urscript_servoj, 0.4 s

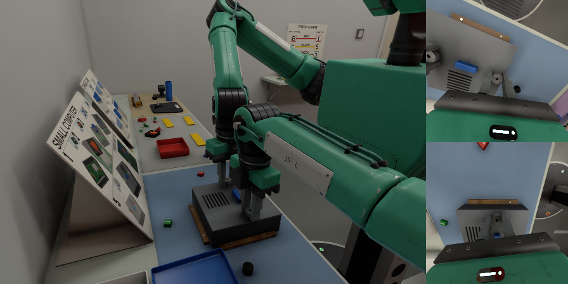R joints 126 20 -130 114 -65 56 154, 495 -73 67, 0 1 -100, -99 -17 0, 23. L joints 87 29 -84 112 89 -95 -87, 497 62 67, -1 0 -100, -18 98 0, 23. Torso joints 505. Base. Camera 735 456 430, -32 -86 -40, -94 34 1
servoj([2.1962, 0.3415, -2.2635, 1.9815, -1.1284, 0.9736, 2.6933]) # right
rq_move(202) # right
servoj([1.5176, 0.5022, -1.4704, 1.9554, 1.5588, -1.6612, -1.5118]) # left
rq_move(201) # left
set_torso([0.505])
set_base([0.000, 0.000, 0.0000])

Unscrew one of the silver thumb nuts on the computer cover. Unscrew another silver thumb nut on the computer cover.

servoj([2.1465, 0.3730, -2.2126, 1.9806, -1.1784, 1.0217, 2.2828]) # right
rq_move(255) # right
servoj([1.5070, 0.5032, -1.4645, 1.9541, 1.5493, -1.6630, -1.0777]) # left
rq_move(255) # left
set_torso([0.507])
set_base([0.000, 0.000, -0.0002])
